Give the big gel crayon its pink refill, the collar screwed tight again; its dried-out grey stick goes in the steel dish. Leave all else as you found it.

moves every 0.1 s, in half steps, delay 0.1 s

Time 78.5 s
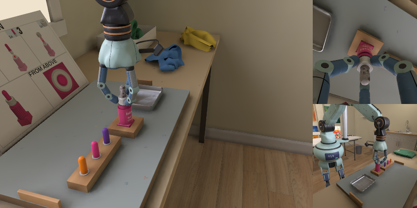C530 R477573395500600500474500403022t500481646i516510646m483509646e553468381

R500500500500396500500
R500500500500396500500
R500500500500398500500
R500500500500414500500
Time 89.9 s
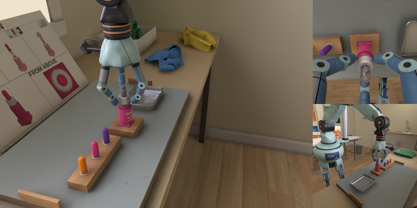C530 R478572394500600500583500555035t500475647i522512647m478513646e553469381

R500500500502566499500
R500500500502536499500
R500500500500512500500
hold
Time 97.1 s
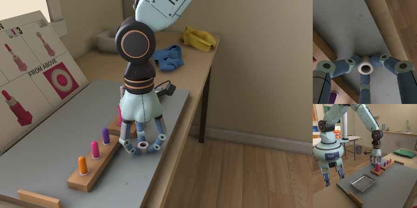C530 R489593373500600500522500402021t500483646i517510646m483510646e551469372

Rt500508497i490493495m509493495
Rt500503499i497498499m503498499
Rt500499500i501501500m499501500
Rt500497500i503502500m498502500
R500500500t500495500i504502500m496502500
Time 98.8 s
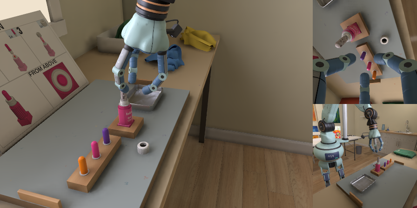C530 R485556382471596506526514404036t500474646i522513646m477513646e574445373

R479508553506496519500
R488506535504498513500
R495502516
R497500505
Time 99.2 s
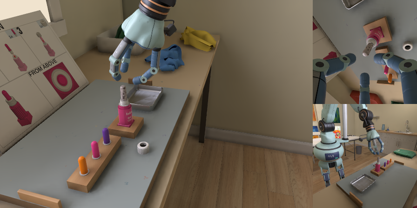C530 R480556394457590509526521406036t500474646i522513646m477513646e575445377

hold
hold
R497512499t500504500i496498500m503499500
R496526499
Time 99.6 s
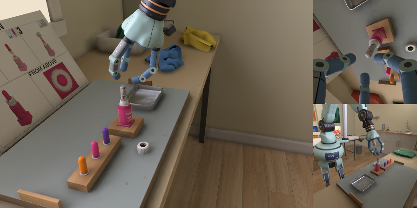C530 R480556394457590509526522406036t500474646i522513646m477513646e575446377

R494538500t500504500
R492542500t500501500i499499500m501500500
R494538500t500504499i495497498m505497499
R494530500t500501500i500499500m502499500
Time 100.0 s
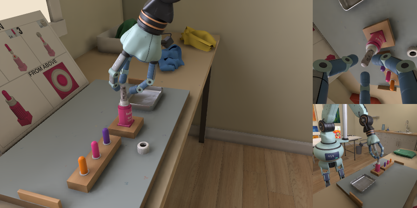C530 R479564394457590509526522406028t500478646i519511646m480512646e570449378

R498516501t500503499i496498499m503498499
Rt500499501i502501501m498501501
Rm499500501
Ri502501501
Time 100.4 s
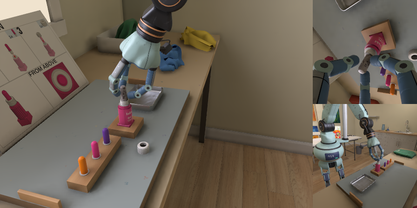C530 R478567394457590509526522406024t500480646i517510646m482511646e568451378

Rt500505500i497498500m503498500
R500500500500498500500i496498500m504498500
Rt500506500i496498500m504498500
R500500500500500500500t500505500i496498500m504498500
R500500500500502500500t500505500i496498500m504498500
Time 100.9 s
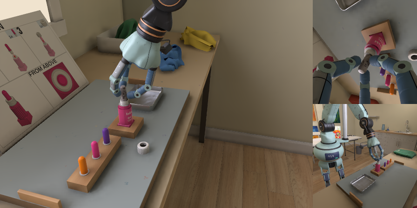C530 R478567394457590509527522406018t500484647i515509646m484509646e568451379

Rt500505500i496497500m504498500
R500502500500498500500t500502499i499499499m501499499
Rt500504497i495497497m505497497
R500500500500500500500t500508495i491494494m509494494
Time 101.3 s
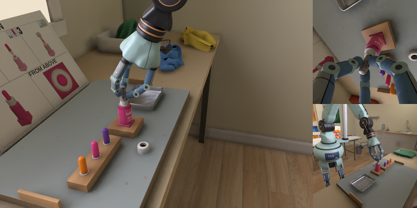C530 R478567394457590509526522406013t500488648i513508647m486508647e568451379

R500494500t500509495i489494494m511494494
R500488500
R500484500
R500484500i491494495
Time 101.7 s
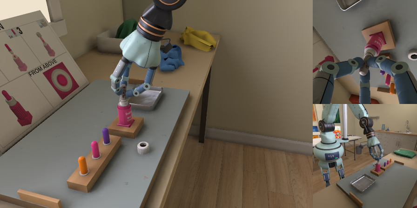C530 R478566394457590509526522406010t500489646i511507646m487508646e569451378

hold
hold
hold
R500488500t500507497i492494496m508495496
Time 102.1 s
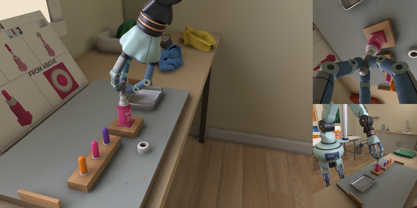C530 R478564394457590509526522406010t500489646i511507646m487508646e570450378

R501474504t500506497i493495496
R505474524505504496500m507495496
R509484550512506492500t500505498m507496497
R512496572517508488500i494496497m506496497
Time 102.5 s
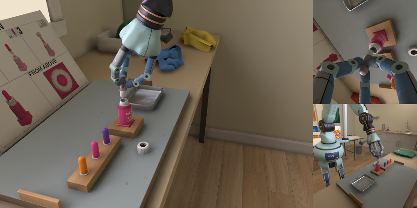C530 R479560396458590511525523406011t500488646i512507646m487507646e572448378

R514506588521512487500t500503499i496497498m504497498
R514512594522512485500t500504498m505497498
R514516594522512485500t500505498
R513530584523512487500i494496497m506496497
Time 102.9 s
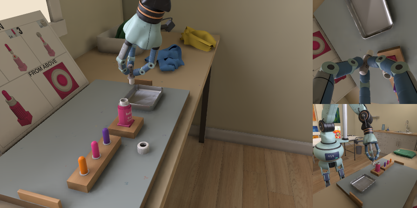C530 R482561414468591526521534408011t500488646i512507646m487507646e570451382

R513546576524510489500
R510558560520508490500
R506560548517508493500
R504550532511506496500
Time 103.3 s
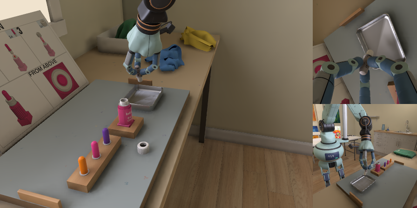C530 R485570431478588541518545413011t500488647i512507646m487507646e563458386

R503536518508504498500
R502518508t500504498i496497498m505497498
R501506502502500499500t500503498i497498498m504498498
hold
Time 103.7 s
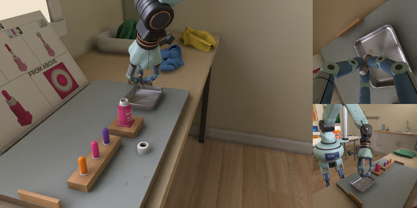C530 R486577436482586547517550415011t500488647i512507646m487507646e559464388

hold
R499514498
R497528497500502500500
R496534493500504500500
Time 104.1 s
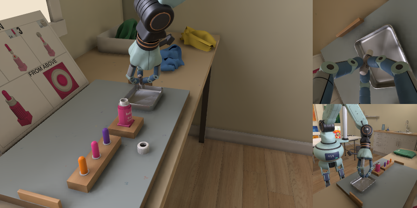C530 R486579436482586548517550415011t500488646i512507646m487508646e558465388

R495532489502504499500
R493524485506502498500
R492518481506502498500
R494518481506502498500
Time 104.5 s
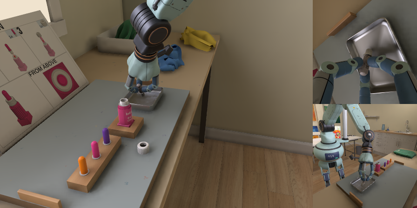C530 R485585434483585550515552416011t500488646i512507646m487508646e554469387

R495520485506500498500t500504499i495498498m505496498
Rm506495497
R499506498i494497497m507494496
R500504500500500500500
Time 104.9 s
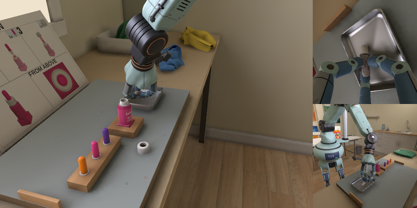C530 R484588431485584553515555418012t500488646i512507646m486509647e552472385

hold
Rt500505498i494498498
Rt500503499i496498499m505495497
Rt500501500i499499500m502498499
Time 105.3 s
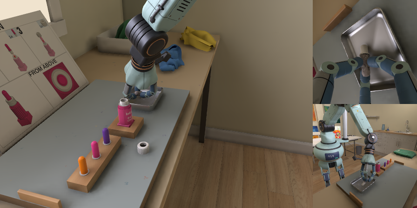C530 R483588431485583553515555418012t500488646i512507646m486509647e552472385

Rt500499500i501500500m499501500
Rt500497500i503502500m497502500
R501500502t500495500i504503500m496502500
R501484502t500492500i506503500m496502499
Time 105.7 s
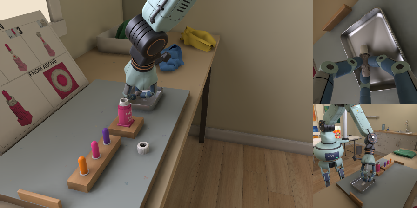C530 R484588431485583553515555418015t500486646i513507646m485510647e552472385

R500466500498500501500t500494500i503502500m498500499
R498444492491498505500t500497500
R497426484484496509500
R494418473477494513500
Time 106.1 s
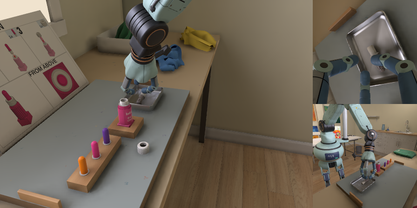C530 R483581430483585551515553416025t500479646i518510646m482511646e555467385

R493424463472492517500
R491442442470490518500
R488462422470490518500
R486480406471492515500
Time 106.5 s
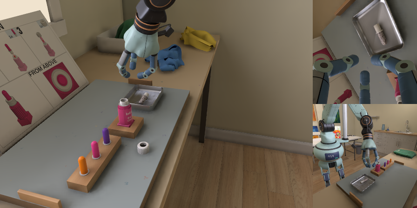C530 R481566421470590533515538409025t500480646i518510646m482510646e566455383

R485494398473492513500
R480502395477494507500
R476504396481496500500
R468506397486496490500
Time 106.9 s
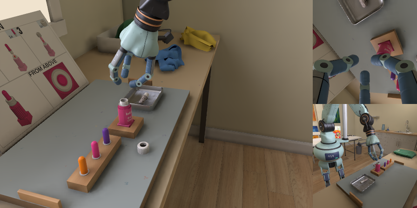C530 R478563399461591514517522404025t500480646i518510646m482510646e569451379

R462506397490498480500
R458508398490500476500
R460512404491500471500
R465524421492500467500
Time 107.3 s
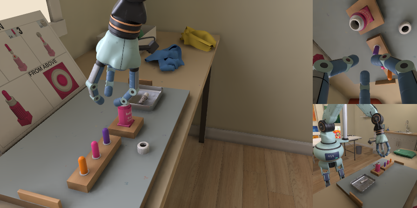C530 R471564377472596506520512403025t500480646i518510646m482510646e561457371

R471536440492500467500
R479536460494498473500
R489528476496498480500
R497516490497500490500
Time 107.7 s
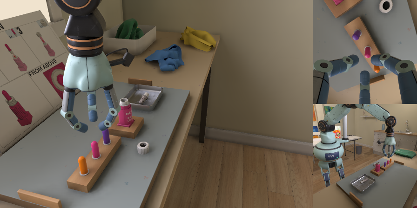C530 R465571363495600501522502402025t500480646i518510646m482510646e548473365

hold
hold
R499500503500500500500
hold
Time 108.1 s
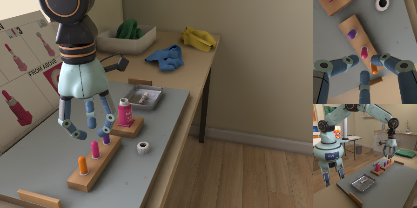C530 R465573362500600500522500402025t500480646i518510646m482510646e546477365

R500500500
R502502499
R500510500t500504498i496498498m504498498
R498522501t500499500i501500500m499500500
